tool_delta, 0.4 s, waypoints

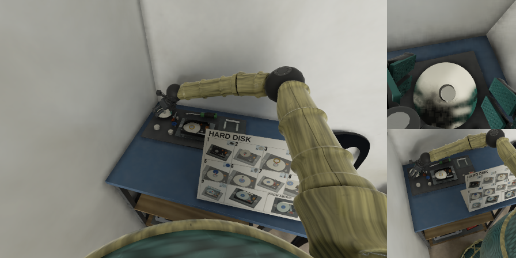R -188 658 806, -42 81 42, 71 0 71, 107. Base. Head -8 46. Camera 698, 0 72 70, 100 0 0

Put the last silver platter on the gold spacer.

R499500503501500499500 B500500500
